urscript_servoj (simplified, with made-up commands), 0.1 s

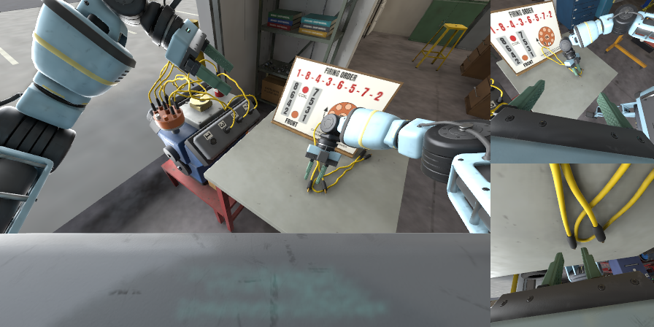R joints 95 31 -118 56 132 -88 42, 456 -259 884, -57 28 -77, -44 -90 1, 34. L joints 92 28 -50 86 105 -82 -32, 511 44 1241, 1 -77 -64, -100 -1 -1, 100. Torso joints 500. Base. Head 0 52. Camera 112 0 1418, 62 0 -79, 0 -100 0
right: servoj([1.6531, 0.5354, -2.0638, 0.9855, 2.3086, -1.5425, 0.7339])
right: rq_move(177)
left: servoj([1.6056, 0.4858, -0.8799, 1.4999, 1.8406, -1.4251, -0.5580])
left: rq_move(22)
set_torso([0.500])
set_base([0.000, 0.000, 0.0000])
set_head([-0.0008, 0.9065])

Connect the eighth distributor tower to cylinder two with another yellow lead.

right: servoj([1.6200, 0.5217, -2.0575, 0.9706, 2.2961, -1.5197, 0.7259])
set_base([0.000, 0.000, -0.0001])
